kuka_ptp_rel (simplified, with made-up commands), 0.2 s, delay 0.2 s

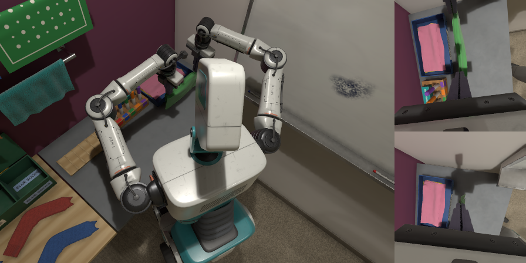R joints 119 36 -111 76 -72 86 -77, 572 -241 917, 14 0 -99, -90 -41 -13, 2. L joints 105 4 -84 76 -85 92 8, 494 -61 915, 17 -9 -98, -90 -42 -12, 2. Torso joints 207. Base. Camera -209 239 1799, 44 -30 -85, -46 -89 8

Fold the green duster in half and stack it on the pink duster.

R: PTP_REL {A1 -1.71, A2 0.09, A3 -0.09, A4 -1.31, A5 -0.72, A6 -1.85, A7 -1.23}
R: GRIP(0.0)
L: PTP_REL {A1 -1.25, A2 -1.27, A3 -0.99, A4 -2.30, A5 -1.11, A6 -1.30, A7 -1.21}
L: GRIP(0.7)
